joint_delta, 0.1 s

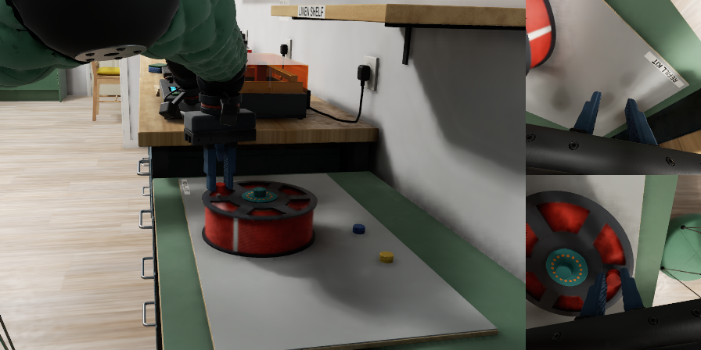R joints 118 53 -115 129 -78 78 152, 590 -203 106, 0 0 -100, -99 -16 0, 20. L joints 113 28 -108 124 -94 81 -64, 629 3 106, 29 11 -95, -35 94 0, 36. Torso joints 460. Camera 388 -1078 388, 29 91 -29, 95 -30 3

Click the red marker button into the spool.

R498500499501497498502480
